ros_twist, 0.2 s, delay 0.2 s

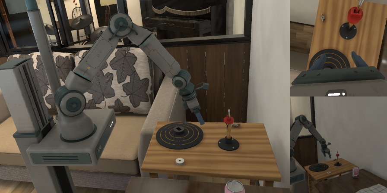R 602 178 877, 33 7 -94, 18 -98 -1, 84. Base. Camera 570 -911 1519, -18 89 -42, 98 14 -12

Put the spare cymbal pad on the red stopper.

twist: {linear: {x: -0.144, y: 0.042, z: -0.052}, angular: {x: 0.00, y: -0.04, z: 0.67}}
gripper: {position: 0.084}
cmd_vel: {linear: {x: 0.000, y: 0.000}, angular: {z: 0.00}}
